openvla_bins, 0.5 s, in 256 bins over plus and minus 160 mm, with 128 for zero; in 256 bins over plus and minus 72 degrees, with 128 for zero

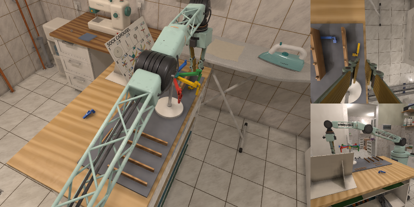R 233 -185 1203, 8 76 64, 81 33 -49, 21. Base. Camera 1726, 3 -70 -72

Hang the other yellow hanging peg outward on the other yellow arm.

131 156 188 130 130 126 30 128 128 128
